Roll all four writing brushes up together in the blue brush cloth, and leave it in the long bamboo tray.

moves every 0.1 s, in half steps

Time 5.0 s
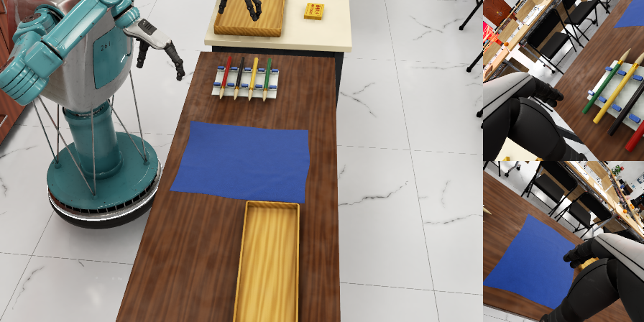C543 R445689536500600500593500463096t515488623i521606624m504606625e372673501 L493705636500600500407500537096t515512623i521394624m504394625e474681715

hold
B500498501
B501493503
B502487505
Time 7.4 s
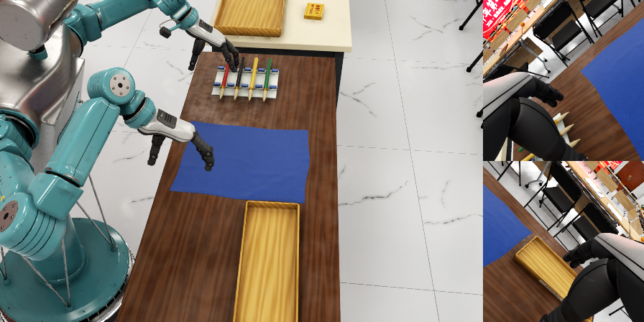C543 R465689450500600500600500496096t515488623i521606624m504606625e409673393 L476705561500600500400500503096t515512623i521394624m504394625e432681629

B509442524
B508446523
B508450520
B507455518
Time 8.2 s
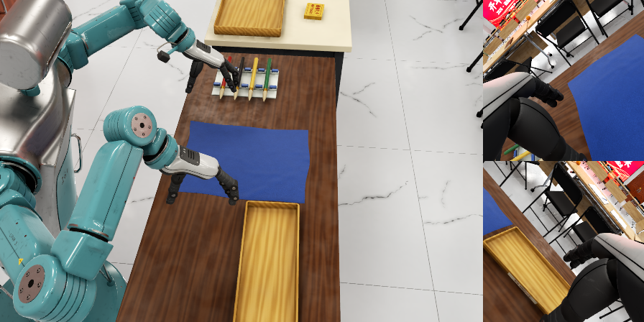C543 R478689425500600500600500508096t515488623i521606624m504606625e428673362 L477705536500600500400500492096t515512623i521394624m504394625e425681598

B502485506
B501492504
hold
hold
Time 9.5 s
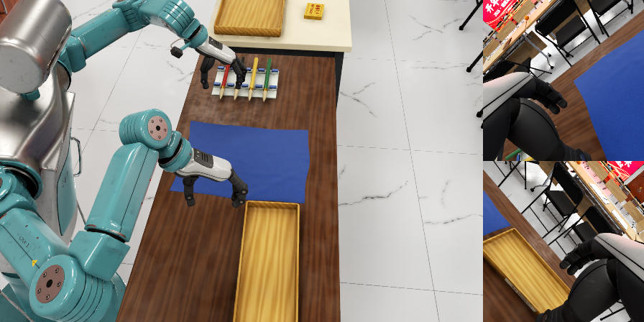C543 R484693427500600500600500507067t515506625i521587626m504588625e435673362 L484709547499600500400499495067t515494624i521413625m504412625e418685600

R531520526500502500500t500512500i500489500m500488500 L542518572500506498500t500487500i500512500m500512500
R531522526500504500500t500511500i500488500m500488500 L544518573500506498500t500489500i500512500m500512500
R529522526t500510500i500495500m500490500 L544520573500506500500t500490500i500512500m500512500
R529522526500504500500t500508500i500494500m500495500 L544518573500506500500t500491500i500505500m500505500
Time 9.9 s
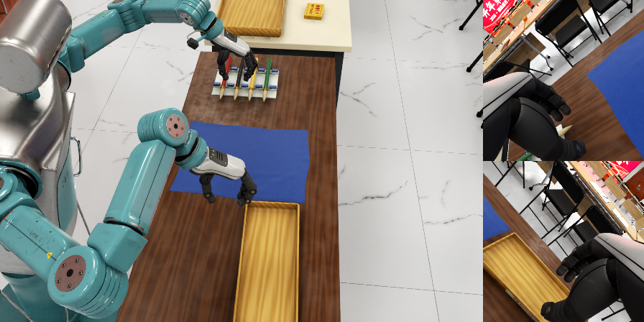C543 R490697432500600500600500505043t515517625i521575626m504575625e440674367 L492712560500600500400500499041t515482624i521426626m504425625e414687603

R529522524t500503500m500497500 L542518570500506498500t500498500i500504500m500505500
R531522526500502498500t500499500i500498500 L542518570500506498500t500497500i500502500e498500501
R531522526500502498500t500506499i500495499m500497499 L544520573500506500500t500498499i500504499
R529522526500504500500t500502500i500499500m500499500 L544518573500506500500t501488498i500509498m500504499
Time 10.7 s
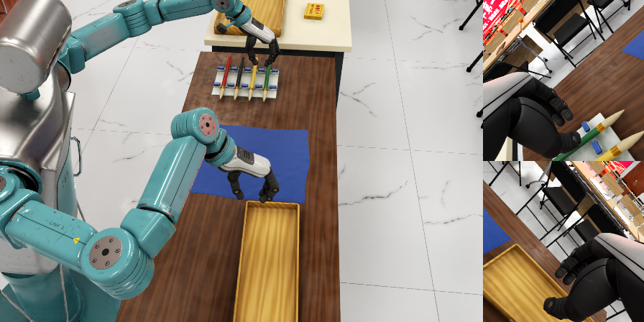C543 R502706443500600500600500501031t515524624i521570625m504570625e449677378 L510720590500600500400500508019t516470623i521437624m504434625e418689600

R525518523500502498500 L531526551500506500500
R522516520500502498500 L522532534
R517514515 L513536522
R514510512500502500500 L505532512
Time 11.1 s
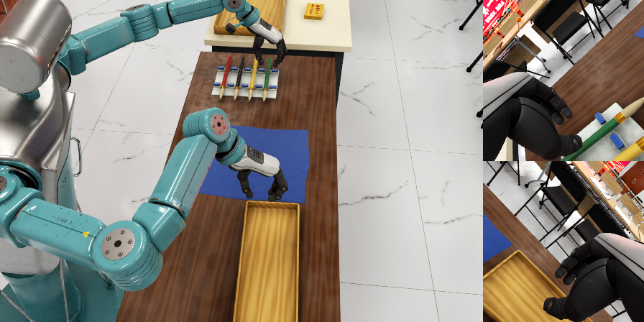C543 R507710447500600500600500500032t515523624i521570625m504570625e452679383 L516726599499600500401499511027t515474624i521432625m504432625e423691596

R508506508 L501524504
L500514500
R502500500
hold
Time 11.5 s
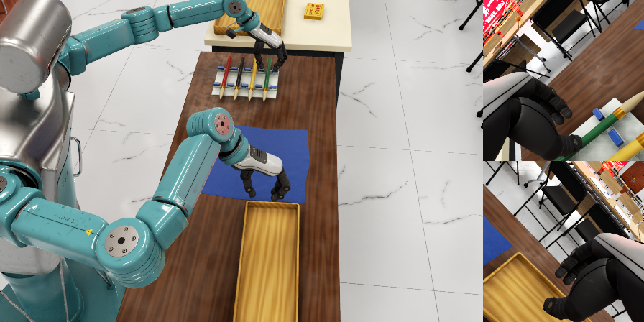C543 R509711448500600500600500499032t515523624i521570625m504570625e453679384 L517730600500600500401500511027t515474624i521432625m504432625e423693596

hold
hold
L500516502
L501534502
L501550502
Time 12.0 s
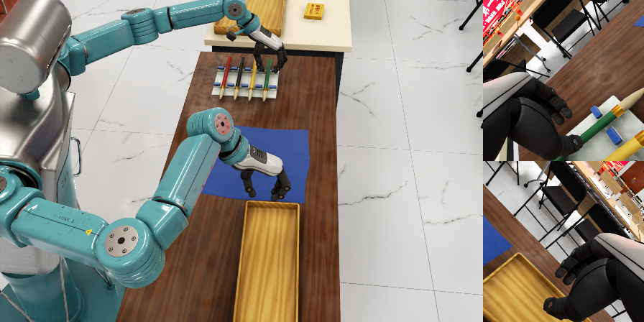C543 R509711448500600500600500499032t515523624i521570625m504570625e453679384 L517733600499600500401499510027t515474624i521432625m504432625e423694596

L503552503
L501546502
L501536502
L500526500
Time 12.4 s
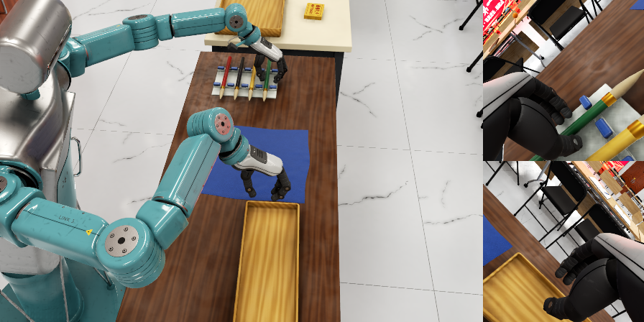C543 R509711449500600500600500499032t515523624i521570625m504570625e453679384 L517743601500600500401500511027t515474624i521432625m504432625e423698595

L500520500
L498522500e498502501
hold
hold
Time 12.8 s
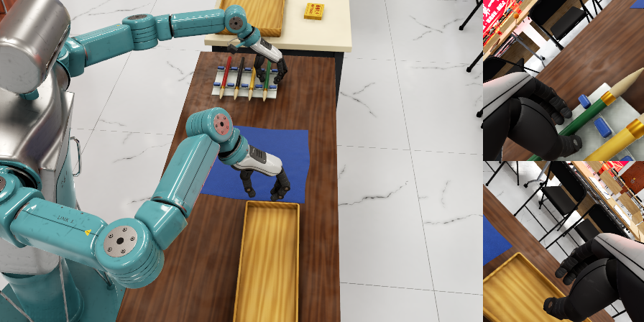C543 R509711448500600500600500499032t515523624i521570625m504570625e453679384 L517743601500600500401500510027t515474624i521433625m504432625e423698595

hold
L500512500
L498502500t501499501
L494496499500500500500
R500500500 L491490496
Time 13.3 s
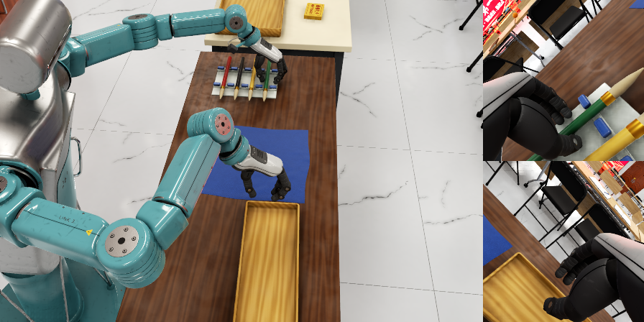C543 R509711448500600500600500499032t515523624i521570625m504570625e453679384 L517743601500600500401500510027t515474624i521432625m504432625e422697596

L493490496t501500500
hold
hold
Lt500496499i500502500m500502500
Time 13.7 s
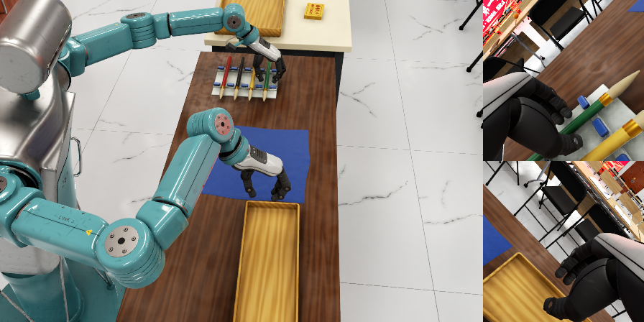C543 R509711448500600500600500499032t515523624i521570625m504570625e453679384 L516741600500600500401500510027t516473625i521432625m504432625e421697597

Lt500494500i500505500m500504500
Lm500504500
Lt499496500i500505500m500504500
Lt499495500i500505500m500504500
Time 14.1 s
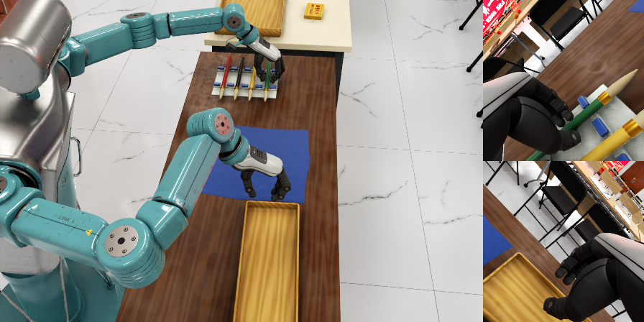C543 R509711448500600500600500499032t515523624i521570625m504570625e453679384 L516741600500600500401500510017t516468625i521437625m504436625e421697597

Lt500495500i500505500m500504500
Lt500495500i500505500m500504500
Lt500500499i500501500m500504501
Lt500498499i500502499m499500500
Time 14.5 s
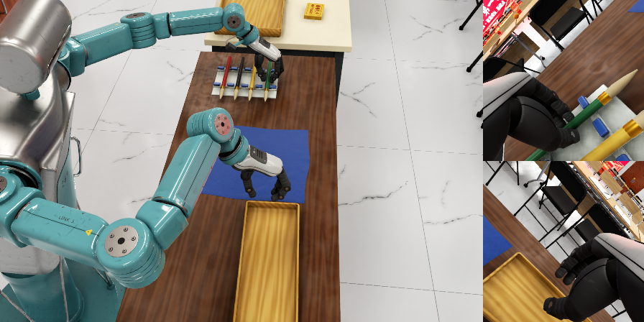C543 R509711448500600500600500499032t515523624i521570625m504570625e453679384 L516741600500600500401500510011t515466625i521440626m504440626e421697597

Lt501493498i500505498m500500499
Lt501488497i500507498m500501498
Lt501485495i499509497m501503498
Lt501487496i499509497m500504498
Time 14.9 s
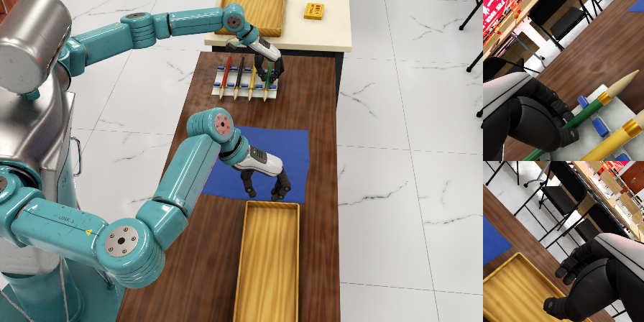C543 R509711448500600500600500499032t515523624i521570625m504570625e453679384 L516741600500600500401500510009t515464624i521441626m504439625e421697597

hold
Lm500504499
hold
hold
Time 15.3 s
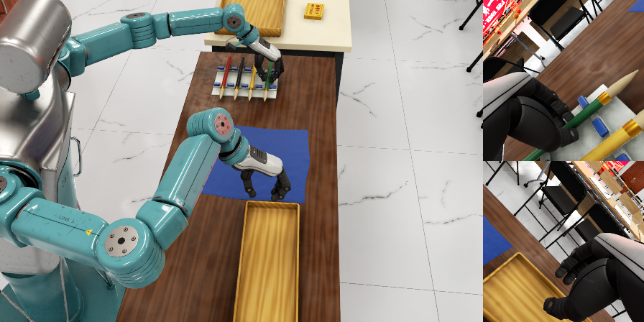C543 R509711448500600500600500499032t515523624i521570625m504570625e453679384 L516741600500600500401500510009t515464624i521441626m504440625e421697597

L500480500
L499460494
L502450467
L503456437
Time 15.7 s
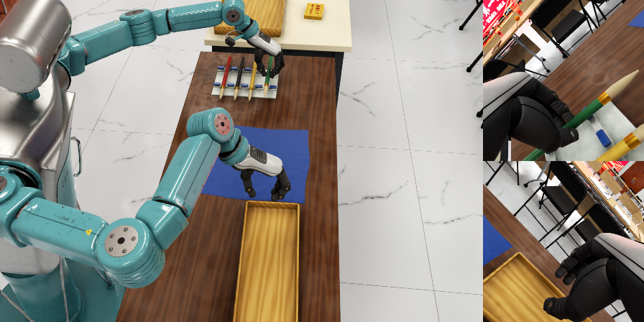C543 R509711448500600500600500499032t515523624i521570625m504570625e453679384 L516734596500600500401500510009t515464624i521441626m504440625e421695597

L506472402
L507490380e513496491
L507502370e521498482
L507502370500502500500
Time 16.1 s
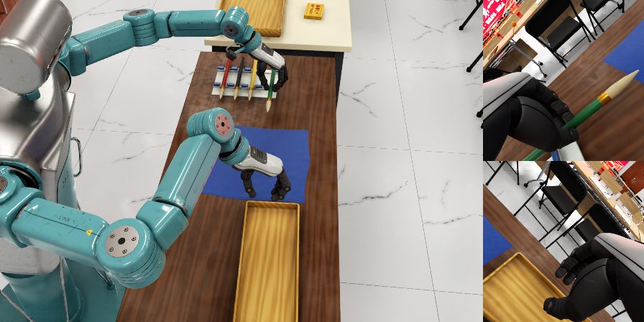C543 R509711448500600500600500499032t515523624i521570625m504570625e453679384 L518732571500600500401500510009t515464624i521441626m504440625e424694595

L505500370
L506502368
L508502368
L507500370e546498446
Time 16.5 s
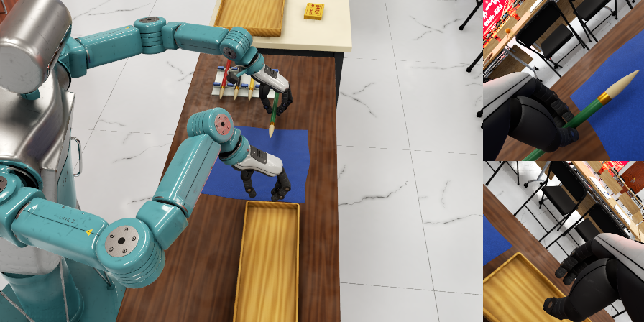C543 R509711448500600500600500499032t515523624i521570625m504570625e453679384 L519732544500600500401500511009t515464624i521441626m504440625e432695587

L505500370498502500500e548494438
L505500370e546496431
L505504378500502500500e543500426
L506508390e536500429
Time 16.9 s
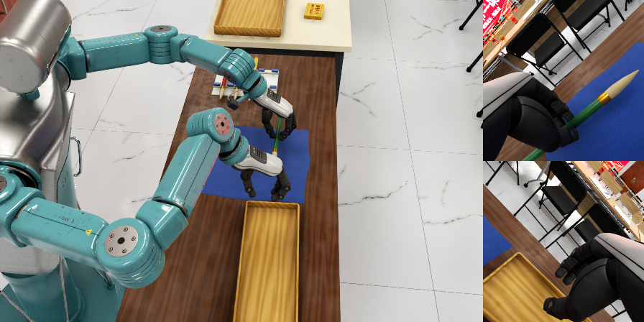C543 R509711448500600500600500499032t515523624i521570625m504570625e453679384 L520732518500600500401500512009t515464624i521441626m504440625e442694573

L505516423
L502522457
L500518484
hold
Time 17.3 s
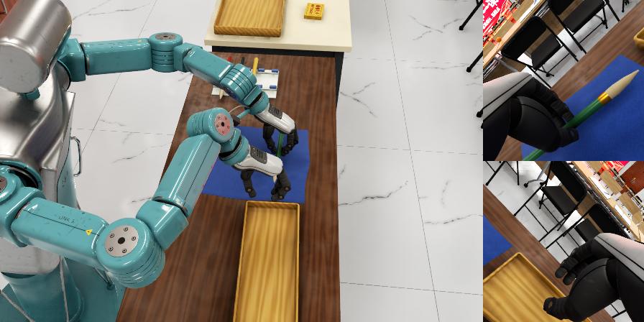C543 R509711449500600500600500499032t515523624i521570625m504570625e453679384 L521736510500600500401500512009t515464624i521441626m504440625e445696565

hold
hold
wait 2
L500512502
L500522502
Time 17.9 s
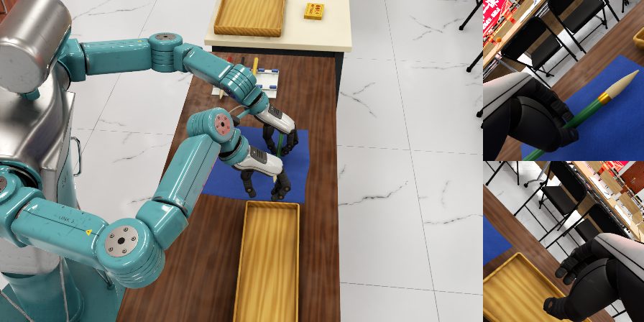C543 R509711448500600500600500499032t515523624i521570625m504570625e453679384 L520736510500600500401500512009t515464624i521441626m504440625e445696565

L500528502
L500526500
L500524500
L500518500
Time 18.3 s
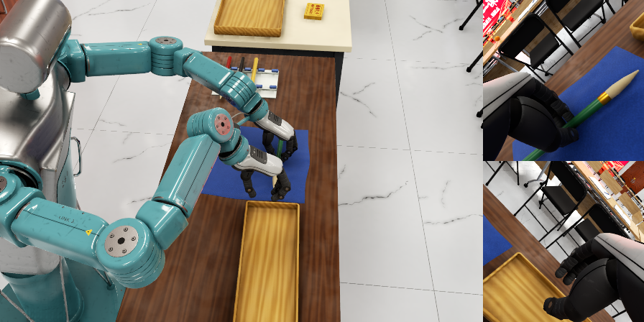C543 R509711448500600500600500499032t515523624i521570625m504570625e453679384 L520742510500600500401500512009t515464624i521441626m504440625e444699565

L500510500
Lt501491498i500507498
Lt500497499i500502499m500501499
Lt500501500i500499500m500499500
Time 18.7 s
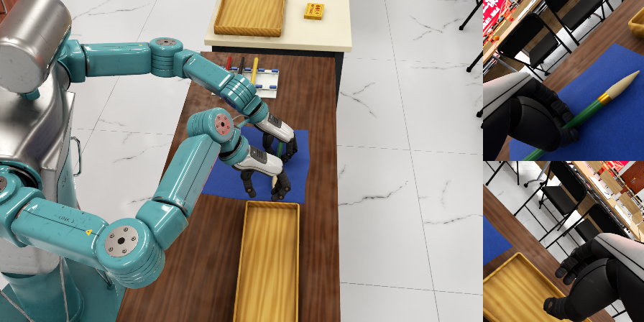C543 R509711448500600500600500499032t515523624i521570625m504570625e453679384 L520743510500600500401500512010t515465625i521441626m504440625e444700565

Li500498500m500498500
Lt500501500i500498500m500498500
Lt500502500i500498500m500497500
Lt500505500i500496500m500496500
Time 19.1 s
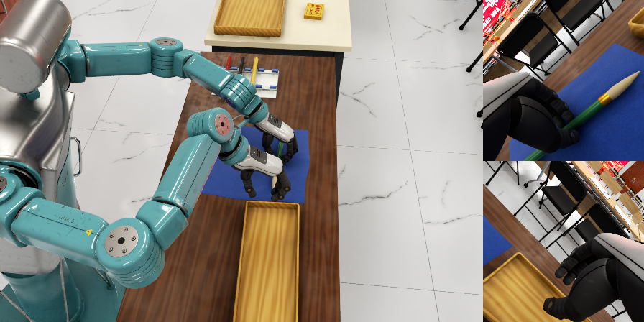C543 R509711448500600500600500499032t515523624i521570625m504570625e453679384 L520743510500600500401500512014t514466625i521438626m504437625e444700565

Li500497500m500497500
Lm500499500
hold
Lt501501500m500501500
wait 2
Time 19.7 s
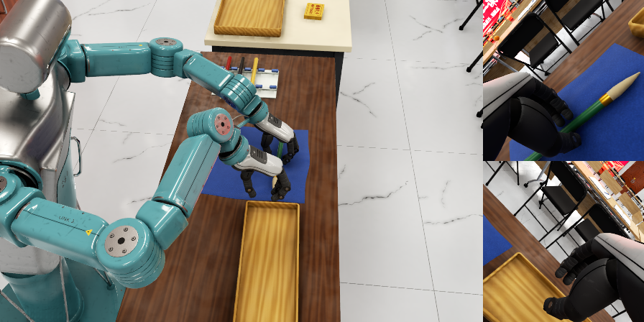C543 R509711448500600500600500499032t515523624i521570625m504570625e453679384 L520743510500600500401500512021t515471625i521435626m504435625e444700565

L500480502
L498460510t500502500i500498500m500498500
L493450537t500503500i500497500m500497500
L489456571500498500500
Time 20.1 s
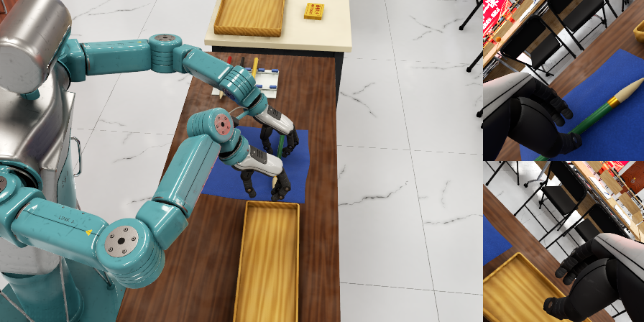C543 R509711448500600500600500499032t515523624i521570625m504570625e453679384 L520737513500600500401500513024t515473625i521434626m504434625e444697568

L485470603e465482576
L480480621
L479484629
L478486631
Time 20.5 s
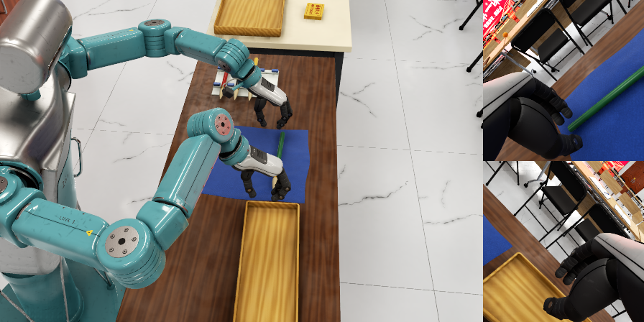C543 R509711448500600500600500499032t515523624i521570625m504570625e453679384 L516732537500600500401500511027t515474625i521432626m504432625e435695584

L478488631
L479486629e442488558
L479486629500498500500e444486550
L478486631e448490543
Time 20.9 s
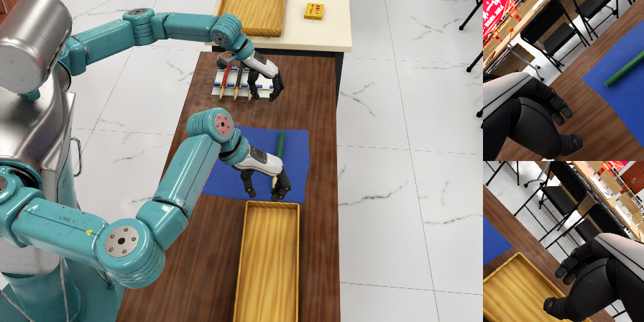C543 R509711448500600500600500499032t515523624i521570625m504570625e453679384 L511729563500600500401500511027t515474625i521432626m504432625e422693597

L478488631e454490536
L479488629
L480488623502498500500
L481494609
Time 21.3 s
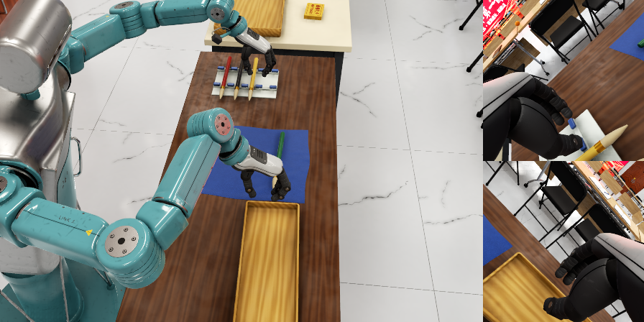C543 R509711448500600500600500499032t515523624i521570625m504570625e453679384 L507726590500600500401500510027t515474625i521432626m504432625e413692603

L487508577
L491520545
L498516518
L501506506500500500500
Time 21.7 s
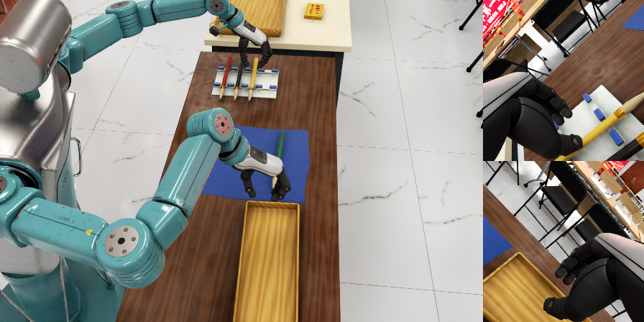C543 R509711448500600500600500499032t515523624i521570625m504570625e453679384 L505728601500600500401500510027t515474625i521432626m504432625e410692605

L500500500
hold
hold
L500516498
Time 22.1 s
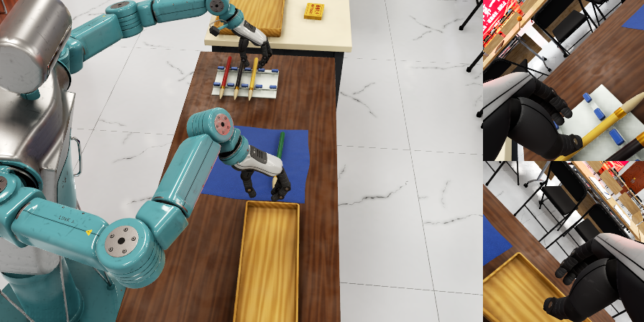C543 R509711448500600500600500499032t515523624i521570625m504570625e453679384 L505729602500600500401500510027t515474625i521432626m504432625e411692604

L500532498
L498544500
L498546500
L498544500
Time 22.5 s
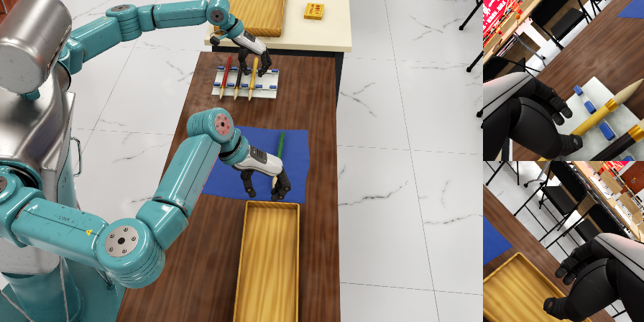C543 R509711448500600500600500499032t515523624i521570625m504570625e453679384 L505736601500600500401500510027t515474625i521432626m504432625e410695605

L500538498
L500522500
L500508500
hold
Lt500495500i500504500m500503500
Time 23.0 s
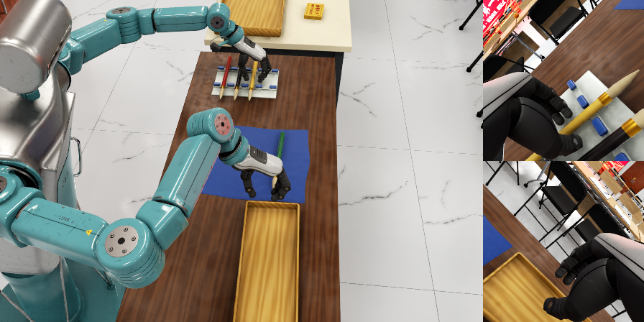C543 R509711448500600500600500499032t515523624i521570625m504570625e453679384 L505742601500600500401500510027t515474625i521432626m504432625e409697605

Lt500493500i500506500m500505500
Li500506500
Lt500494500i500506500m500505500
Lt500495500i500506500m500505500
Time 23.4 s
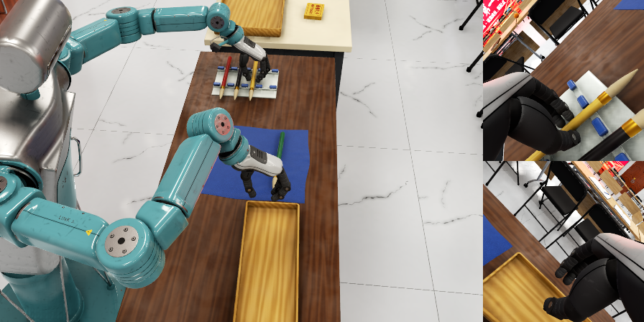C543 R509711448500600500600500499032t515523624i521570625m504570625e453679384 L505741601500600500401500510016t515468625i521438626m504437625e409697605

Lt500495500i500506500m500505500
Lt500500499i500502499m500505500
Lt500495498i500504498m500501499
Lt501490497i499506498m500501499
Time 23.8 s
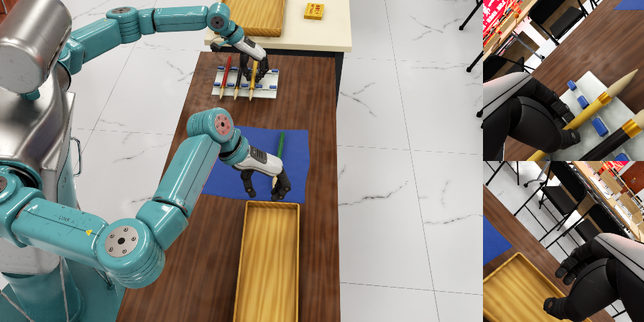C543 R509711448500600500600500499032t515523624i521570625m504570625e453679384 L505741601500600500401500510011t515467625i521442626m504442626e409697605

Lt501485496i499508498m500501499
Li499509498m500503499
Li500510497m500504498
Li500510496
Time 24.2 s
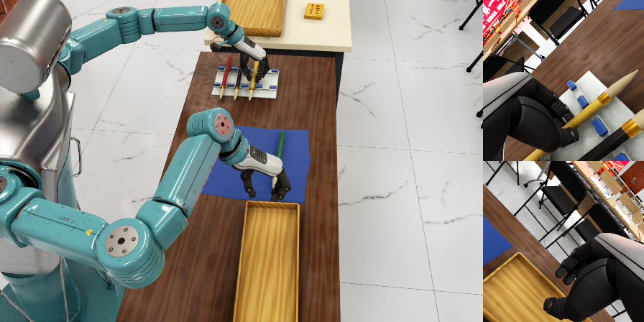C543 R509711448500600500600500499032t515523624i521570625m504570625e453679384 L505741601500600500401500510009t515465625i521441626m504440625e409697605

hold
hold
L500480498
L502460492
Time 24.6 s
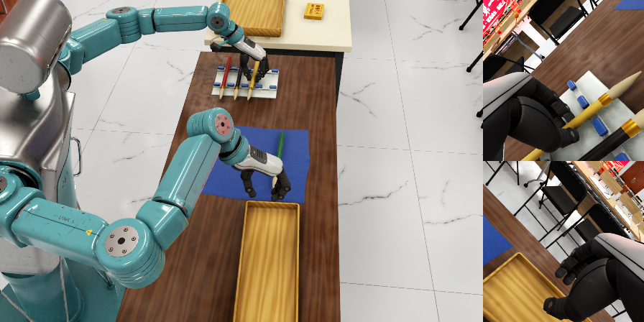C543 R509711448500600500600500499032t515523624i521570625m504570625e453679384 L505741601500600500401500510009t515465625i522442626m504441625e409697605

L504448468499500496500e497478503
L505454437498500491500
L509472405499500487500
L511490381498500483500
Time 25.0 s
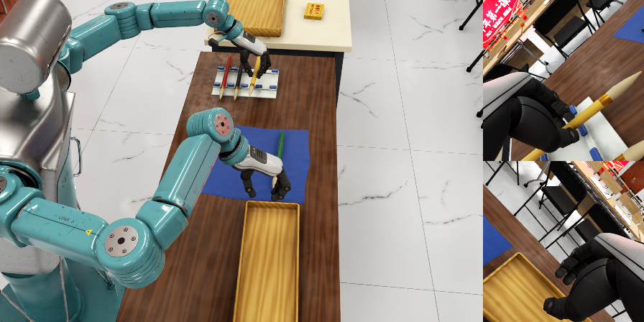C543 R509711448500600500600500499032t515523624i521570625m504570625e453679384 L506731589506600500401506510009t515465625i522442626m504441625e409694605

L512500369498502483500
L512498369498502483500
L512498369496502483500
L514498369497500481500e540518473
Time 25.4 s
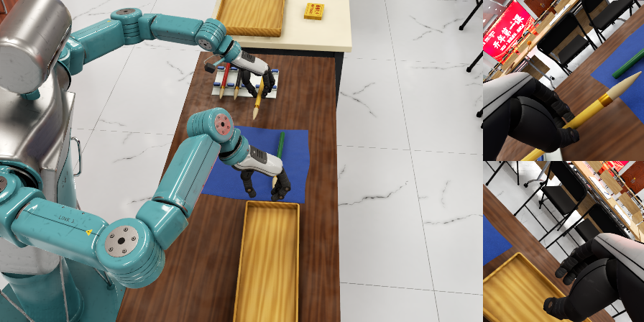C543 R509711448500600500600500499032t515523624i521570625m504570625e453679384 L509731562518598498402518511009t515465625i522442626m504441625e414697602

L514500369497500481500e548518464
L512500369496500483500t503487496
L512500369496502483500
L511500371498502481500
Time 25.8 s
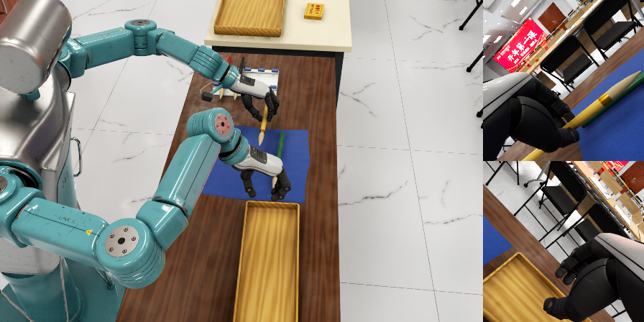C543 R509711448500600500600500499032t515523624i521570625m504570625e453679384 L512731535531595496406531511009t515465625i522442626m504441625e425702593

L512502377498500481500
L511506389498500483500e547526433
L509514424499500489500
L504522458
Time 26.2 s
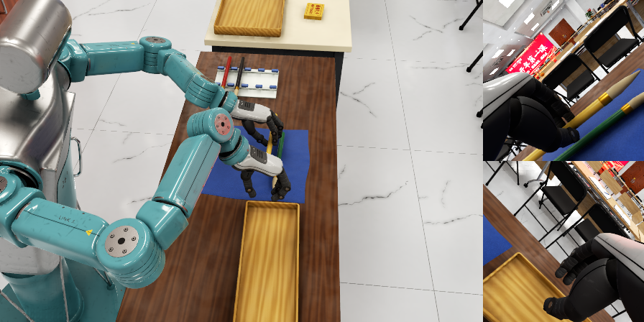C543 R509711448500600500600500499032t515523624i521570625m504570625e453679384 L515732513541591495410542511009t515465625i522442626m504441625e434708580

L502520484
L501508496
hold
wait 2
L500500500500500498500
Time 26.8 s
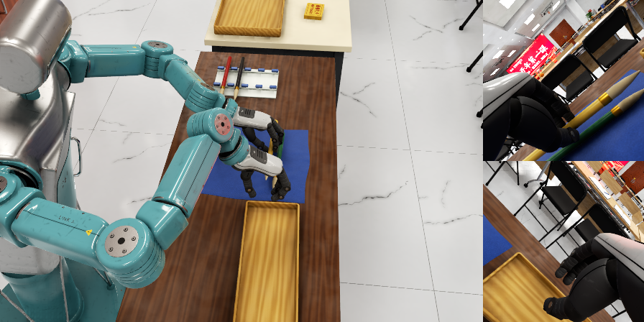C543 R509711448500600500600500499032t515523624i521570625m504570625e453679384 L515734511541591495410542511009t515465625i522442626m504441625e435710578

L500502500
L500510500
L500520500
L500528500
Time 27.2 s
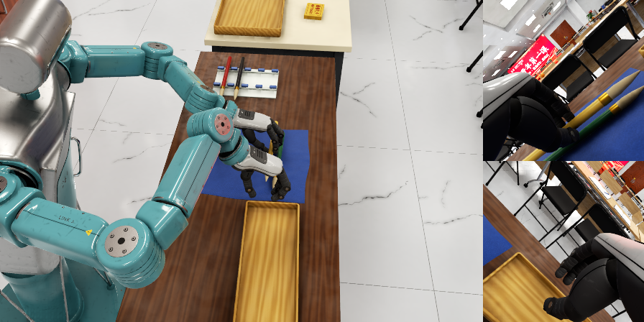C543 R509711448500600500600500499032t515523624i521570625m504570625e453679384 L515736511542590495410543511009t515465625i522442626m504441625e434711578

L500528500
L500524500
L500518500
L500510500
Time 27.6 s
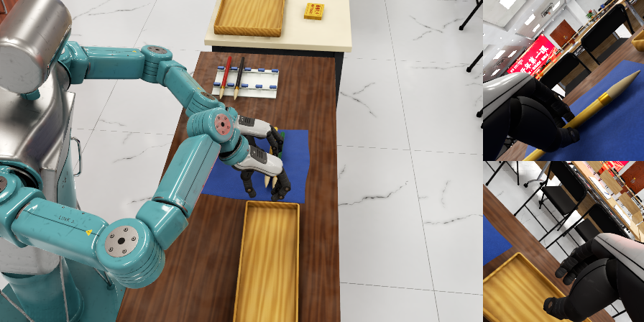C543 R509711448500600500600500499032t515523624i521570625m504570625e453679384 L515741511542591495410542511009t515465625i522442626m504441625e433714578

L500504500t501490497i499506498m500503499
Lt500497499i500502499m500501499
Lt500501500i500499500m500499500
Lt500501500i500499500m500498500
